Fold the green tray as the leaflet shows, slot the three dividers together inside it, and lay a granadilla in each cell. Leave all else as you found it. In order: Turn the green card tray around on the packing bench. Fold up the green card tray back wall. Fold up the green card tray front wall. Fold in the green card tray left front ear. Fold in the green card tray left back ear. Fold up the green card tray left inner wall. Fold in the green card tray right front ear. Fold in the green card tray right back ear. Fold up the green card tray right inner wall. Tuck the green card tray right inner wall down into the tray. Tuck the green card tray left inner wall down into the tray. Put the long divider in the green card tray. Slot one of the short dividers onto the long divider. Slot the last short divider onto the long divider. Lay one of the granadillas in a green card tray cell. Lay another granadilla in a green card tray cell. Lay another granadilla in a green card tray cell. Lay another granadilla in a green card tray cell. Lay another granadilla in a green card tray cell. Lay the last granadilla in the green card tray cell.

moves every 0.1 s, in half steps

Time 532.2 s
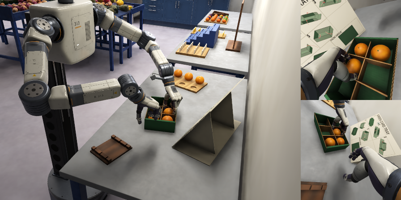C530 R503657482500600500585500553060t515509624i523584625m506584625r490541566l478539560e407610439 L533682539487599489439500579034t515487624i515421625m506455563r490457556l478459551e498615640

hold
L502496500t500493500i501506500
L502490500t501500500i500501500
L502474500t500502500i500498500
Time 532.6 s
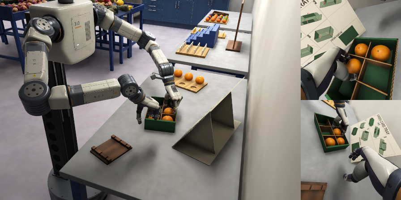C530 R503657482500600500585500553060t515509624i523584625m506584625r490541566l478539560e407610439 L533681539487599489439500579036t515488625i515420625m506455563r490457556l478459551e498615640

L500452502t500504500i500496500
L506422513502496500500t500510500i500489500m500501503r500501502l500501501
L516404530502492500500t500511500i500488500m500501507r500503503l500502505
L538424564502482500500m500502507r500502506e502456554
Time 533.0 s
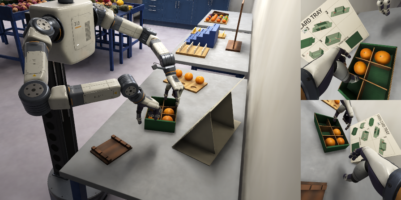C530 R503657481500600500585500553060t515509624i523584625m506584625r490541566l478539560e407610439 L535665543488599489436500577051t515498625i515408626m506456568r490460559l478460554e499610644

L553464597504474500500m500501507r500501504e492462567
L564492618506468499500t500501500m500500505l501500502
L566500619506468497500r500500502l501500502
L568504619506468497500r500500502
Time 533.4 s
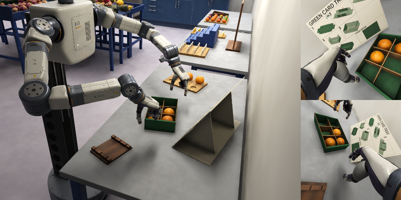C530 R503657482500600500585500553060t515509624i523584625m506584625r490541566l478539560e407610439 L548663565491599490421499562053t515500625i515407625m506457573r490460563l479461557e496604657

L566504617506468497500m500500501r500500502l500500502
L566504619506466499500r500500502l500500502
L566504617506466497500r500500502
L568506619506466497500r500500502e482478536
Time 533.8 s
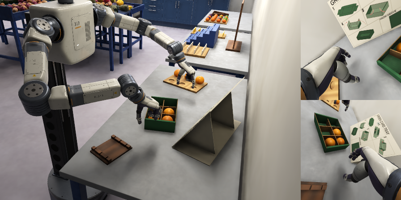C530 R503657482500600500585500553060t515509624i523584625m506584625r490541566l478539560e407610439 L561664589494600492409498542053t515500625i515407625m506457574r490460565l478461559e492601667

L568508619506468497500
L566512617506468497500
L566516617506468497500
L566518617506468497500
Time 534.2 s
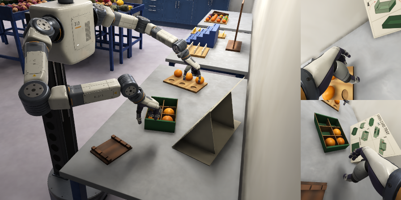C530 R503657482500600500585500553060t515509624i523584625m506584625r490541566l478539560e407610439 L574666612497600494402498521053t515500625i515407625m506457574r490460566l478461559e489599671

L566516615506468497500
L566518615506468497500
L566516615506468497500
L560514604506470497500e512500483
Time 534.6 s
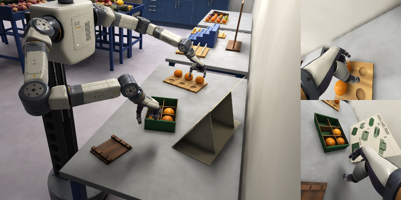C530 R503657482500600500585500553060t515509624i523584625m506584625r490541566l478539560e407610439 L586670635499600497400499500053t515500625i515407625m506457574r490460566l478461559e489600671

L553512591506474497500
L540510570504480498500
L528508549502486498500
L515504526502492498500
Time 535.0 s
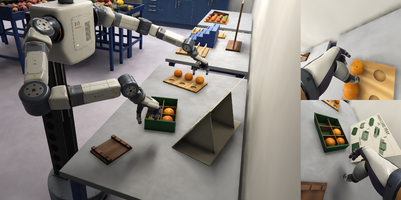C530 R503657482500600500585500553060t515509624i523584625m506584625r490541566l478539560e407610439 L594672648500600499401500487053t515500625i515407625m506457574r490460566l478461559e492600667

L507500509
hold
hold
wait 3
L500526502500500502500t500496500i500505500
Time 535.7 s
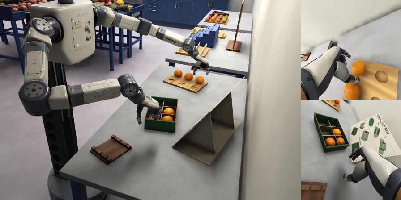C530 R503657482500600500585500553060t515509624i523584625m506584625r490541566l478539560e407610439 L594671648501600500401501486053t515500625i515407625m506457574r490460566l478461559e492600666

L500548502
L500556500t500496500i500505500
L502540500t500496500i500505500
L500522500t500496500i500505500
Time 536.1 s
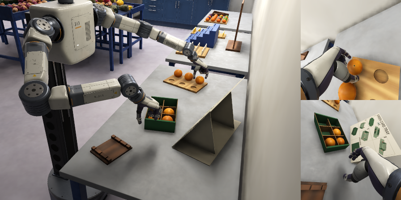C530 R503657482500600500585500553060t515509624i523584625m506584625r490541566l478539560e407610439 L594680649500600500401500487045t515495625i515413625m506457574r490460566l478461559e493605662

L500510500t500496500i500505500
Lt500496500i500505500
Li500505500
Lt500497500i500505500
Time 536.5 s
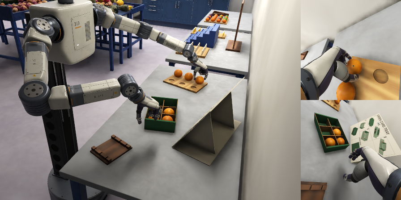C530 R503657482500600500585500553060t515509624i523584625m506584625r490541566l478539560e407610439 L594682649500600500401500486038t515491625i515419625m506457574r490460566l478461559e494605661

Lt500499500i500502500
Lt500494500i500506500m500500499r500500499l501500499
Lt501489499i501511499m500500497r500500497l501500497
Lt501488499i502513498
Lt501486499i502515498m500500497r500500497l501500497
